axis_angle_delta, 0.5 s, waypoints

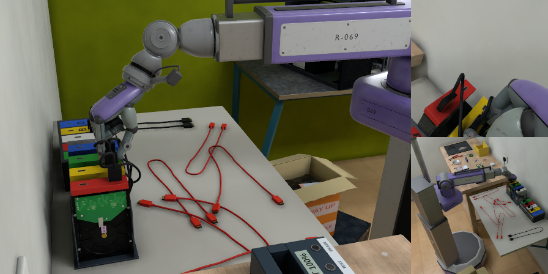R 651 -229 186, 2 10 -99, 99 -11 1, 0, tips 23 43 119, 14 74 123, 7 32 70, -8 29 63, -17 31 56. Base. Camera 971 518 604, -52 -74 -43, -82 57 2

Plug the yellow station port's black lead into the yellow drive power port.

position: -0.4 -0.1 -0.9; rotation: -0.16 0.42 0.89 2.2; thumb: -0.2 2.8 -1.7; index: 0.9 -4.7 -1.7; middle: 0.1 0.0 -0.1; ring: -0.1 0.0 0.0; little: 0.0 0.0 0.1
base: 0.0 0.0 0.0
